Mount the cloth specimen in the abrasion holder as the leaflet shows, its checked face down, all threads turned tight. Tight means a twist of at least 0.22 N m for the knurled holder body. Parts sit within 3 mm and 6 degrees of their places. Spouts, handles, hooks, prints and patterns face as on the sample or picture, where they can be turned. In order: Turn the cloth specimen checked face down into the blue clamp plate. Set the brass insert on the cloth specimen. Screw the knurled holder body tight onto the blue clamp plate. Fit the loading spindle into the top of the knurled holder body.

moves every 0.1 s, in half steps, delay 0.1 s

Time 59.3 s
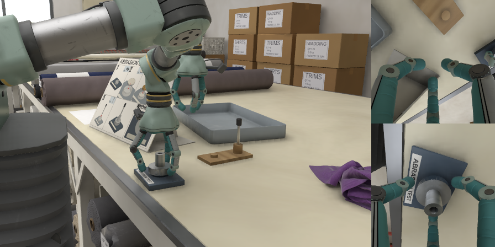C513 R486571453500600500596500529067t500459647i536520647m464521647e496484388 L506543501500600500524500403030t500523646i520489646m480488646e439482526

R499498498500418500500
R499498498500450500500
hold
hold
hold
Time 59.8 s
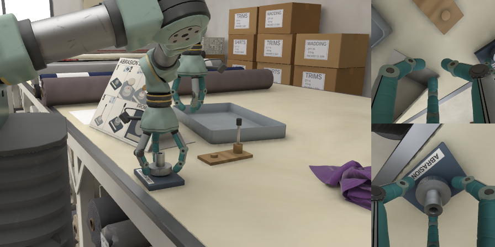C513 R486571453500600500571500570067t500459647i536520647m464521647e495483389 L506543501500600500524500403030t500523646i520489646m480488646e439482526

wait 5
Rt500509500i493496500m508496500
Rt500512500i489494500m511494500
Rt500512500m511494500
Rt500503499i496498499m504497499
Rt500511495i486492494m515491493
Rt500520492i475486488m526485487
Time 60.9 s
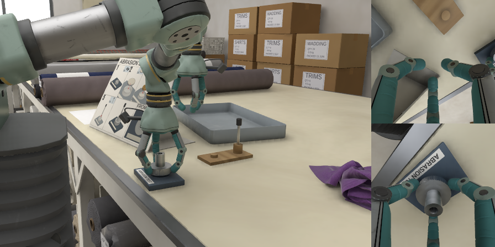C513 R486571453500600500571500570053t500466647i530517647m470518648e495483389 L506543501500600500524500403030t500523646i520489646m480488646e439482526

Rt500524490i471483485m529483484
Ri471484486
R498496497500512500500m528484486
R498496497500532500500
R499496498500564500500
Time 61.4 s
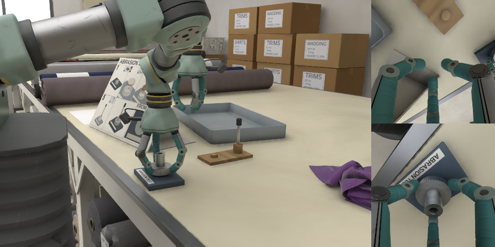C513 R486571453500600500572500569050t500467646i529517646m472517646e496483389 L506543501500600500524500403030t500523646i520489646m480488646e439482526

R497496499500594500500
R497496499500616500500
R497496499500626500500
R497496499500628500500
R499496498500628500500
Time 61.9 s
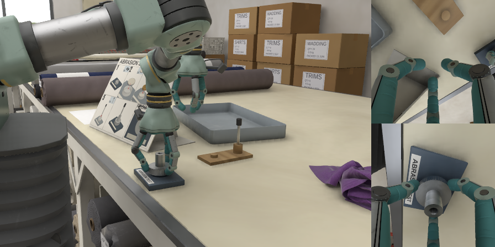C513 R486571453500600500600500508050t500467646i529517646m472517646e496485388 L506543501500600500524500403030t500523646i520489646m480488646e439482526

R499496498500628500500
R500498500500630500500
R500498500500630500500
R500496500500628500500
R500496500500628500500
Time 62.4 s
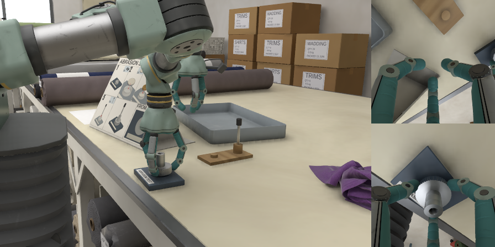C513 R486571453500600500555500416050t500467646i529517646m472517646e497488388 L506543501500600500524500403030t500523646i520489646m480488646e439482526

R500498500500628500500
R500498500499630498500
R501496497499630498500
R501496497500628500500
R501496497502628499500
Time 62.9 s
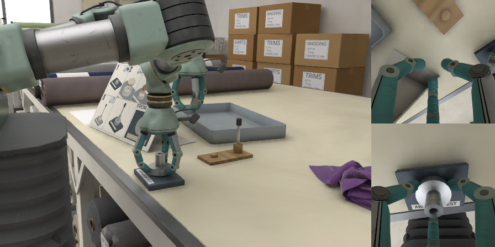C513 R486571453500600499470499404050t500468646i529517646m471517646e498491387 L506543501500600500524500403030t500523646i520489646m480488646e439482526

R501498497502628499500
R501496497499630498500
R501498497500630500500
R501498497500630500500
R500498496502628499500
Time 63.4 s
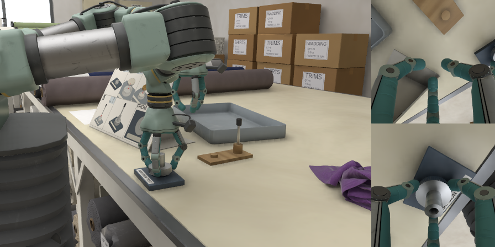C513 R487572453500600499402500480050t500468646i529517646m472517646e499496386 L506543501500600500524500403030t500523646i520489646m480488646e439482526

R500496496502628499500
R498496497500628500500
R498498497500630500500
R498498497500630500500
R498498497499628498500
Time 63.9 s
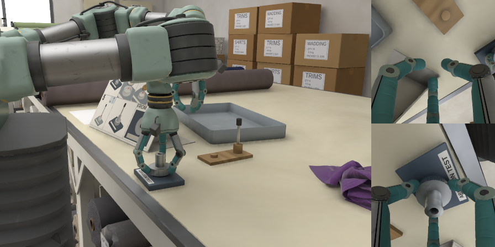C513 R487572453499600500422500563050t500468646i529517646m472517646e500500385 L506543501500600500524500403030t500523646i520489646m480488646e439482526

R498498497500616500500
R498496497500596500500
R498498497500566500500
R499496498499536498500
hold
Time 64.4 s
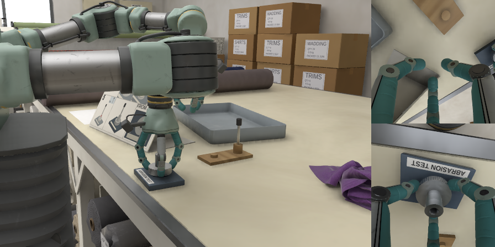C513 R487572452499600500492500600050t500468646i529517646m472517646e501506384 L506543501500600500524500403030t500523646i520489646m480488646e439482526

hold
hold
Rt500516494i478487490m521486490
R498494497500496500500t500506499i492495498m507495498
R498494497500482500500t500499500i501500500m500501500
R498494497500460500500t500498500i502501500m499501500
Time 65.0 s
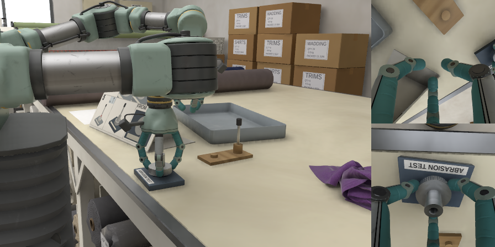C513 R487571453500600500498500600051t500467646i529517646m471517646e500506384 L506543501500600500524500403030t500523646i520489646m480488646e439482526

R499496498500424500500t500497500i503501500m498502500
R499496498500394500500t500496500i503501500m497502500
R499498498500374500500t500494500i505502500m495503500
R499498498500368500500i504502500
R500498500500366500500
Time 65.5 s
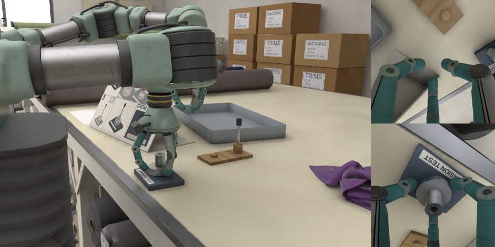C513 R487571452500600500435500576062t500461646i534520646m466520646e500500385 L506543501500600500524500403030t500523646i520489646m480488646e439482526

R499498498500368500500i501501500
R499498498500368500500
R497498499501366502500
R497498499500366500500
R497496499500366500500
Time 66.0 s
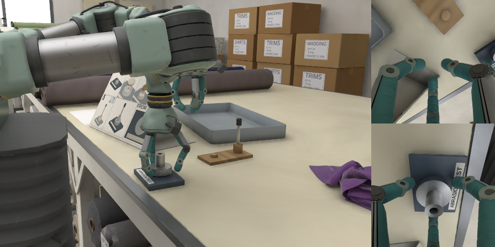C513 R487571453500600500401500485066t500459646i536521646m464521646e499495386 L506543501500600500524500403030t500523646i520489646m480488646e439482526

R499496498500366500500
R497496499501366502500
R499498498500368500500
R497498499502368499500
R498498497500366500500
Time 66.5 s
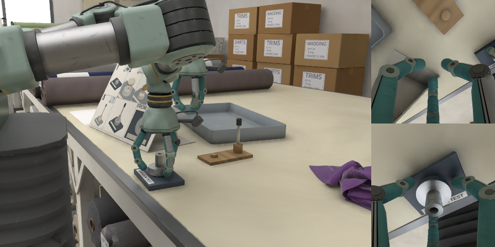C513 R487571453500600500460500408066t500459646i536521646m464521646e498490387 L506543501500600500524500403030t500523646i520489646m480488646e439482526

R496498498500366500500
R499498498500366500500
R497498499500370500500
R498498497500390500500
R498498497500414500500
